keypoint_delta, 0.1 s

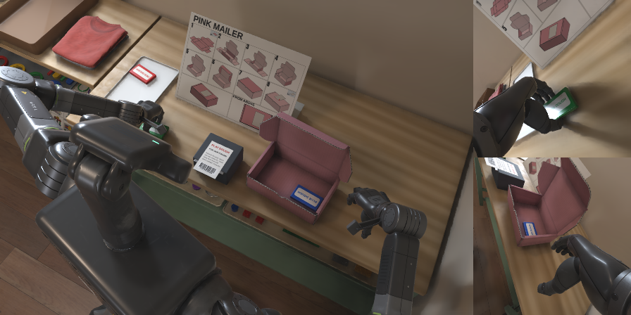R 336 1047 481, 0 100 0, -20 0 98, 83, tips 15 -2 124, 21 95 125, 4 96 125, -12 97 122, -28 97 106. L -266 1168 866, -12 99 7, -42 1 -91, 49, tips 15 -13 125, 21 -78 125, 4 -77 126, -13 -75 122, -27 -75 109. Base. Camera 1924, 1 84 54, 100 -1 0

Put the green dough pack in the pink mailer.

R500500500499500505501500496t500500500i500499500m500499500r500499500l500499500 L500501500506501515491501483t503463490i500518496m501510497r501504499l500501500 B500500500
